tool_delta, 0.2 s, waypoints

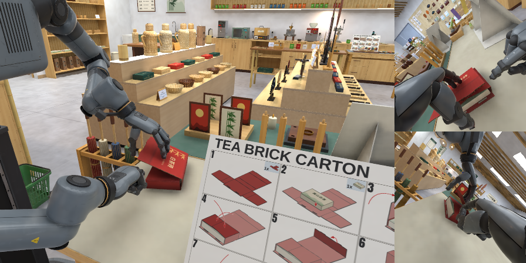R -163 429 552, 24 88 41, 34 -47 82, 0, tips 35 77 94, 30 110 121, 6 40 65, -13 38 60. L -150 386 705, 3 100 -1, -100 3 7, 84, tips 17 3 124, 28 -98 125, 6 -96 125, -17 -97 121. Base. Camera 473, 1 40 92, 100 -1 0

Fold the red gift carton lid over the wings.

R512505492505495498500t500500500i500500500m500500500r500500500 L500507513496500500499t500499500i500501500m500502500r500500500 B500500500
